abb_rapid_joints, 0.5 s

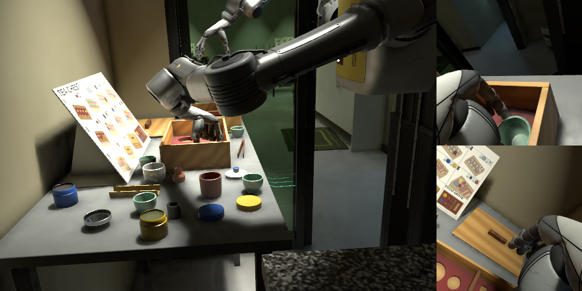R joints 12 133 -31 132 83 -21 48, 487 -492 284, 0 0 -100, 100 0 0, 104, tips 9 -10 133, 25 112 135, 7 113 135, -11 113 131. L joints 66 25 -65 88 107 -86 -64, 516 -28 43, -12 13 -98, 75 66 0, 31, tips 13 -16 134, 16 -80 136, 7 -48 68, -11 -47 60. Torso joints 707. Base. Camera 489 986 372, 0 -95 -30, -100 1 -5
T_ROB_R: MoveAbsJ [12.1,133.1,-31.2,132.2,83.0,-21.3,48.5], vmax, fine, tool0;
T_ROB_R: g_MoveTo 103.7;
T_ROB_R: Set_thumb [8.8,-10.0,133.1];
T_ROB_R: Set_index [24.9,112.3,134.9];
T_ROB_R: Set_middle [6.5,112.7,135.3];
T_ROB_R: Set_ring [-11.4,113.1,131.3];
T_ROB_L: MoveAbsJ [66.5,24.5,-65.2,87.6,107.5,-85.8,-64.3], vmax, fine, tool0;
T_ROB_L: g_MoveTo 31.4;
T_ROB_L: Set_thumb [13.0,-16.4,134.0];
T_ROB_L: Set_index [16.1,-79.7,135.7];
T_ROB_L: Set_middle [7.2,-48.4,67.6];
T_ROB_L: Set_ring [-10.8,-46.8,60.3];
Set_torso [707.1];
Set_base [0.0,0.0,0.0];

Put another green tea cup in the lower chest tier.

T_ROB_R: MoveAbsJ [12.2,133.1,-31.2,132.2,83.0,-21.3,48.5], vmax, fine, tool0;
T_ROB_R: Set_thumb [8.8,-9.9,133.1];
T_ROB_R: Set_index [24.9,112.2,134.9];
T_ROB_R: Set_ring [-11.4,113.0,131.4];
T_ROB_L: MoveAbsJ [68.3,26.3,-63.0,90.4,109.5,-87.0,-61.4], vmax, fine, tool0;
T_ROB_L: g_MoveTo 38.9;
T_ROB_L: Set_thumb [12.4,-12.6,134.0];
T_ROB_L: Set_index [15.7,-87.2,135.7];
T_ROB_L: Set_middle [7.2,-47.8,74.4];
T_ROB_L: Set_ring [-10.8,-43.7,67.1];
